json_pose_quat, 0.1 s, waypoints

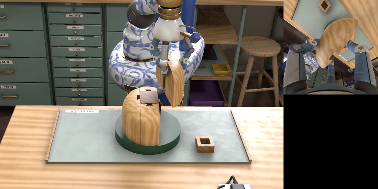R 495 267 242, -3 4 -100, 60 -80 -5, 51, tips 0 -39 147, 26 17 145, -25 17 145. Camera 1491 591 794, -79 -32 -53, -39 92 3
{"arm": {"position": [0.495, 0.267, 0.242], "rotation": [0.023, -0.949, -0.314, 0.007], "gripper": 0.051, "thumb": [0.000, -0.039, 0.147], "index": [0.026, 0.017, 0.145], "middle": [-0.025, 0.017, 0.145]}}

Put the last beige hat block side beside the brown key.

{"arm": {"position": [0.501, 0.255, 0.243], "rotation": [0.024, -0.975, -0.221, 0.005], "gripper": 0.036, "thumb": [0.000, -0.018, 0.140], "index": [0.025, 0.004, 0.142], "middle": [-0.022, 0.002, 0.142]}}
